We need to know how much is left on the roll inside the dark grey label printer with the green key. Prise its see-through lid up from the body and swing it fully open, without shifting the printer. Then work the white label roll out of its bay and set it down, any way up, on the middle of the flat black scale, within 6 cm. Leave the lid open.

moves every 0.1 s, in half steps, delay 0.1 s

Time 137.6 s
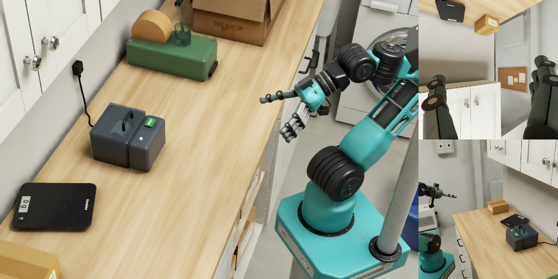C542 R547759558419551470537505407106t500436622i519562623m500562623r481562623

hold
R488498498492508497500t500503500i500496500m500496500r500496500
R468498495481520493500t500507500i500493500m500493500r500493500
R447498491469532489500t500510500i500490500m500490500r500490500
R426500491456544486500t500511499i500490499m500490499r500490499
R414504495448552485500t500510499i500489499m500489499r500489499
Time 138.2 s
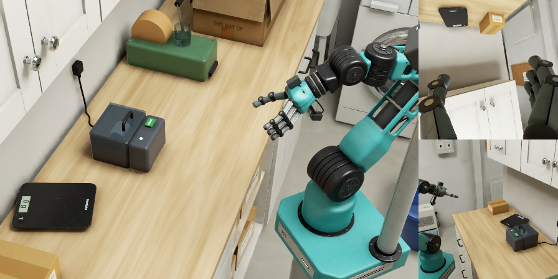C542 R538759556417551476519486403095t500444622i519554624m500554624r481554624

R406508504446554485500t500508500i500496500m500496500r500496500
R404514514444554486500t500506500i500496500m500496500r500496500
R405522522441554490500t500499501i500497501m500497501r500497501
R407526531441554492500t500510502i500490501m500490501r500490501
R408530537442552494500t500498499i500498500m500498500r500498500
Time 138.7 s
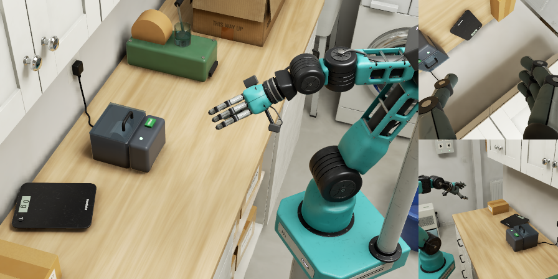C542 R513763560416553492468439427079t500451623i519545623m500545623r481545623

R411536546442552494500t500501499
R418540551442550496500t500504499i500499499m500499499r500499499
R423542558441550498500t500501499i500502499m500502499r500502499
R430544563443550500500i500502500m500502500r500502500
R436548568445550501500
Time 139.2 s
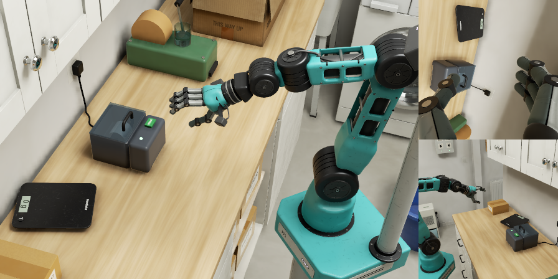C542 R490773574417556503444417491072t500455622i519542623m500542623r481542623

R441550569447548503500
R447552574447548503500
R454552577446546505500
R460554578448546507500
R466556581448546507500
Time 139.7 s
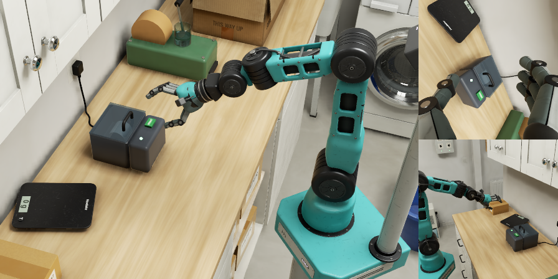C542 R475787595418557512458428556075t500455622i519545623m500545623r481545623

R472556582448546507500
R476558583450546510500
R484558584452546510500
R489560585452546510500
R494558582453544512500
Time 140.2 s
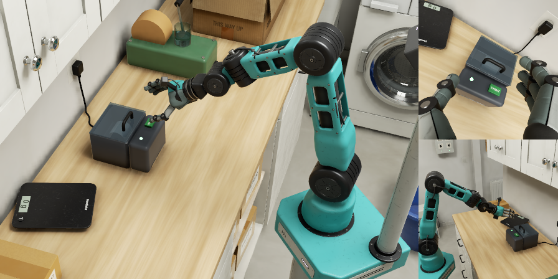C542 R469803618421558520497464593076t500455622i519545623m500545623r481545623

R499556579455542513500
R503548567461536512500
R503536551472526509500
R503522529485516506500
R502508511
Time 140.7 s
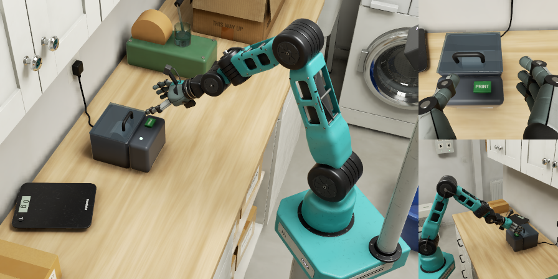C542 R469816636422557525530499595076t500455622i519545623m500545623r481545623

hold
hold
R498504500500500500500
R485518504
R472534507
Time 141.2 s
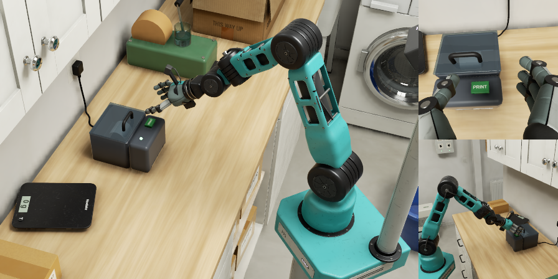C542 R469817636422557526532500595076t500455622i519545623m500545623r481545623

R464546510500502500500
R459548513
R459544513500502500500
R463536512
R470522509
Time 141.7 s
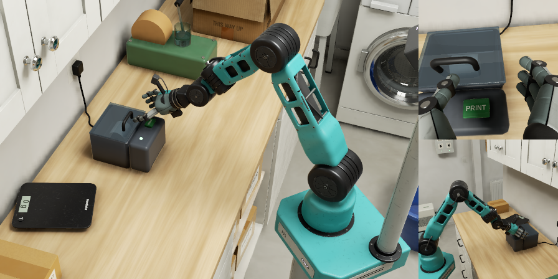C542 R458829640423557527533500594076t500455622i519545623m500545623r481545623

R476510508
R483504505
R489500504
R495496503
R498492502
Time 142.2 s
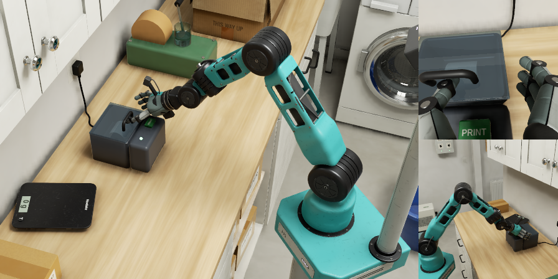C542 R453831641423557527533500594076t500455622i519545623m500545623r481545623

R498488502500500498500
R494484501499500496500
R491476503497500493500
R489474504496500489500
R485466506494500485500
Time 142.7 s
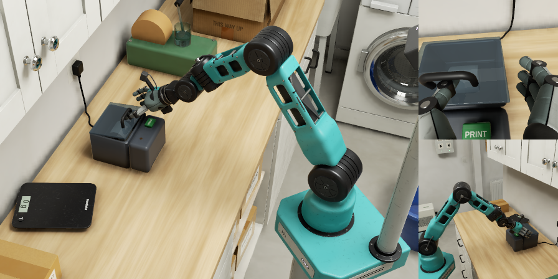C542 R452827642425561526533500594076t500455622i519545623m500545623r481545623

R479462506493500483500
R474462508493500483500
R476466508494500485500
R487472506496500489500
R502474500497500493500
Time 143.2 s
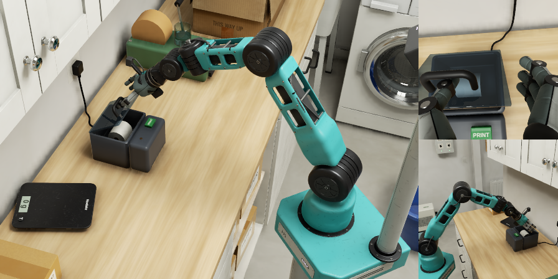C542 R446818644435573522533500594076t500454622i519545623m500545623r481545623

R519472493500500498500
R535470488502500502500
R541472487501500506500
R537478488503500509500
R522490492
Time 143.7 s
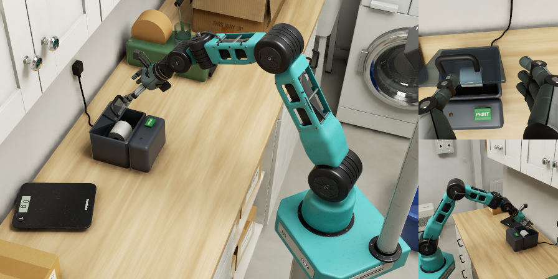C542 R454810641434572523533500594076t500454622i519545623m500545623r481545623

R507498497
hold
hold
R511516498
R521534495
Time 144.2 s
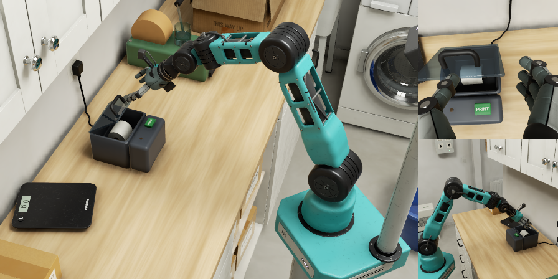C542 R455810641433571523533500594076t500454622i519545623m500545623r481545623

R516546499
R499546504
R476532510
R455508517
R446478519
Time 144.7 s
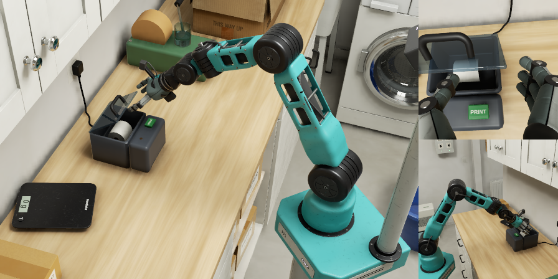C542 R454819642433571523533500594076t500454622i519545623m500545623r481545623

R446456517
R442454518
R437460522
R437472522
R444482519
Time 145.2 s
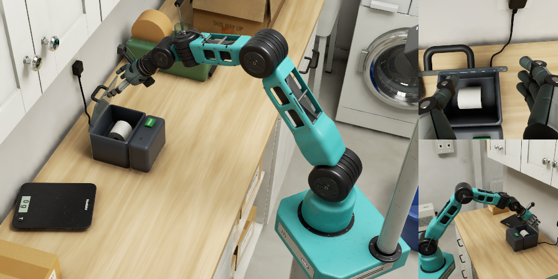C542 R438809647433571523533500594076t500455622i519545623m500545623r481545623

R455492515
R468498511
R479500506
R489500504
R507498497498500498500
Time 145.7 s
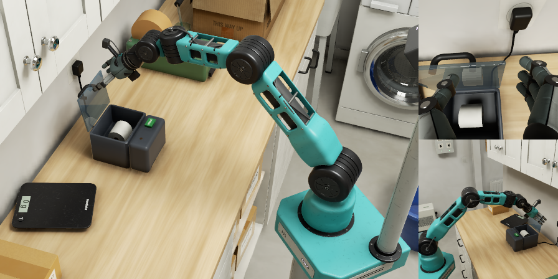C542 R429808650433571523533500595075t500455622i519545623m500545623r481545623

R524498492497500493500
R548500480494500485500
R562502470494500479500
R560514456492500474500
R550530446491500472500
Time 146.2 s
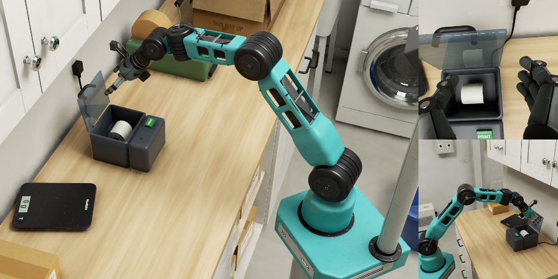C542 R440808645443580520532500595076t500454622i519545623m500545623r481545623

R545538441491500472500
R538540442490500474500
R528532454494500479500
R520524465495500483500
R511512484
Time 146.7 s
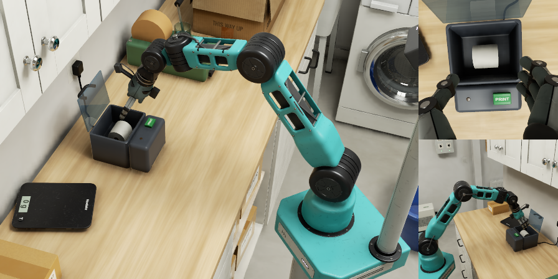C542 R451818631462592513532500595076t500454622i519545623m500545623r481545623

R503504494
hold
hold
R494518501t500502500
R487540504t500506500i500498500m500498500r500498500
R481556505t500502500i500499500m500499500r500499500
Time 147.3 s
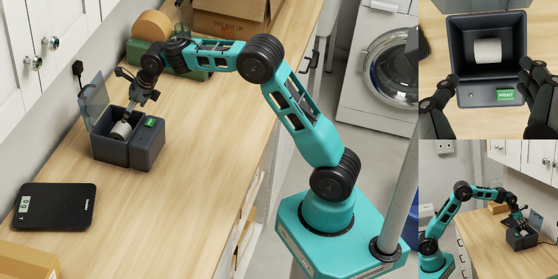C542 R451820629464593512533500595076t500455622i519545623m500545623r481545623

R479558506t500503500i500499500m500499500r500499500
R479560506t500509500i500495500m500495500r500495500
R481554507t500515499i500492500m500492500r500492500
R483544505t500497500i500499500m500499500r500499500
R487534504i500502500m500502500r500502500
